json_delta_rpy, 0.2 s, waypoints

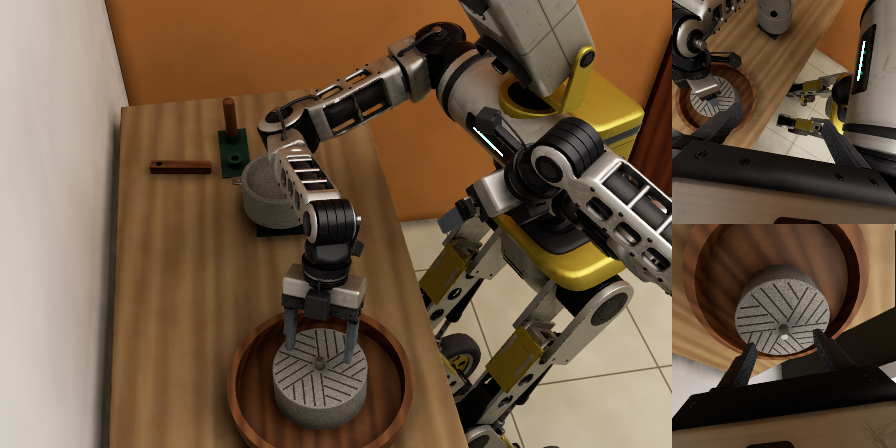R 454 92 127, 22 25 -94, -72 69 2, 78. L 226 135 348, 2 -51 -86, -100 -2 -1, 110. Base. Camera 755 687 1091, -33 -60 -72, -88 48 0

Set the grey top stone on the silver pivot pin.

{"right": {"position": {"x": -4.6, "y": -28.3, "z": 17.0}, "rotation": {"roll": 2.4, "pitch": 3.8, "yaw": -5.9}, "grip": 1.00}, "left": {"position": {"x": 6.6, "y": -33.1, "z": -20.2}, "rotation": {"roll": 0.8, "pitch": 0.6, "yaw": -1.6}}, "base": {"forward": -0.6, "left": 0.1, "turn_left": 0.0}}
